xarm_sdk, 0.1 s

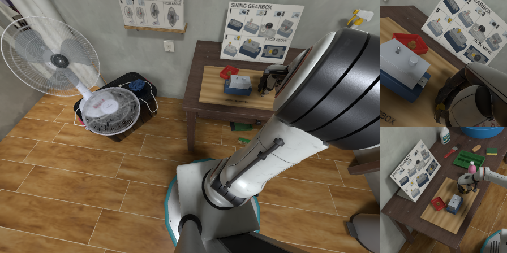R 478 -326 767, 0 0 -100, 95 -30 0, 9, tips 22 51 176, 34 81 178, 8 81 178, -14 57 90, -30 56 81. Camera 7 145 1307, 50 -8 -86, -15 -99 0
arm.set_servo_cartesian([478.3, -325.8, 767.3, 180.0, 0.1, 72.4])
arm.set_gripper_position(54)
arm.move_thumb(21.7, 51.2, 176.4)
arm.move_index(34.0, 80.8, 178.0)
arm.move_middle(8.5, 81.5, 178.1)
arm.move_ring(-13.9, 57.3, 90.1)
arm.move_little(-30.0, 55.7, 81.3)

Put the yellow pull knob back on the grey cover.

arm.set_servo_cartesian([478.5, -326.0, 768.1, 180.0, 0.1, 72.4])
arm.set_gripper_position(0)
arm.move_thumb(23.3, 70.4, 169.7)
arm.move_index(31.1, 69.7, 174.0)
arm.move_middle(8.5, 68.5, 173.1)
arm.move_ring(-13.9, 57.4, 86.2)
arm.move_little(-29.3, 56.7, 78.0)
